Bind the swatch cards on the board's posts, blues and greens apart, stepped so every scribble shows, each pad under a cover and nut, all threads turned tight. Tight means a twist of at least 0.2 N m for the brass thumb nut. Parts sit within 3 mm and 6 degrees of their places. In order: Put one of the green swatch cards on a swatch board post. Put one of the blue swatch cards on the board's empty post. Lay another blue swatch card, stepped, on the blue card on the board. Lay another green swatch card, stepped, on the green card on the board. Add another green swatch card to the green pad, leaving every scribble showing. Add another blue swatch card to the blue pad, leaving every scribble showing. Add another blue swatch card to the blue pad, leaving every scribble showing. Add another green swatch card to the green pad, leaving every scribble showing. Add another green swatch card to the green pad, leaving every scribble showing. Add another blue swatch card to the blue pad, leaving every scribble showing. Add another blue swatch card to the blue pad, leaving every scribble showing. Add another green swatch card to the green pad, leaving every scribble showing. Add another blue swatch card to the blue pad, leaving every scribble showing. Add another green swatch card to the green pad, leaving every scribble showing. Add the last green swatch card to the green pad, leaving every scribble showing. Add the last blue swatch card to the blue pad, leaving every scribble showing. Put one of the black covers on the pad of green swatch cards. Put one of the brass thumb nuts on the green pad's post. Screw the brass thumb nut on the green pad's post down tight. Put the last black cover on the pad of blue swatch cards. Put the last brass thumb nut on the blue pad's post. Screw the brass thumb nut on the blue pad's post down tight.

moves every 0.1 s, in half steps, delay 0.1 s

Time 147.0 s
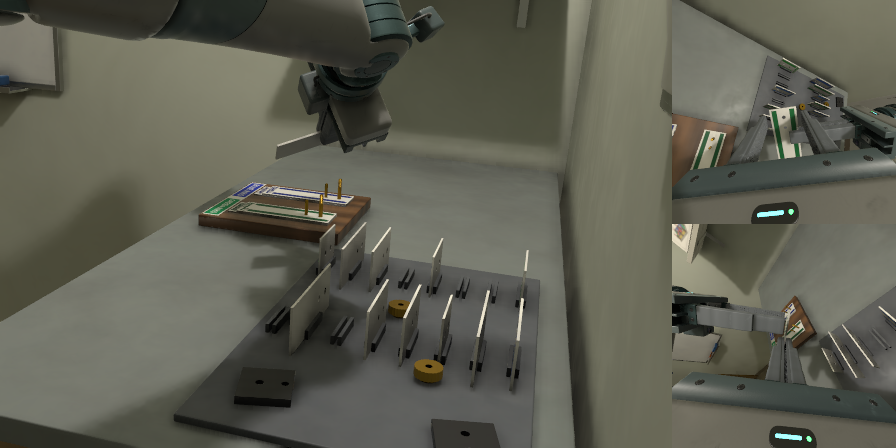C518 R499542473491551585541580456001e445494357 L508539478541580456509449415063e437481581

L499504498500500500482
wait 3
R499496503500500500521 L496496502500500500494
hold
hold
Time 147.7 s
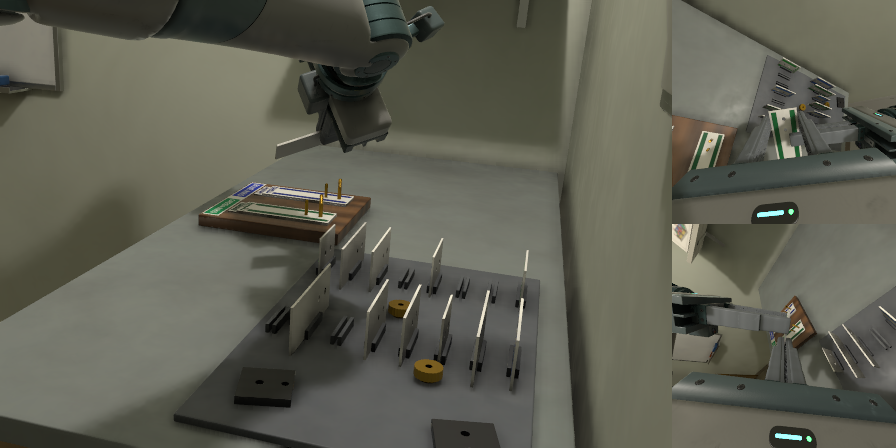C518 R499541473491551585541580456001e445494357 L509540477541580456509449415050e438482580

R496498502
L496498500
hold
R497496497 L497500503502500499500
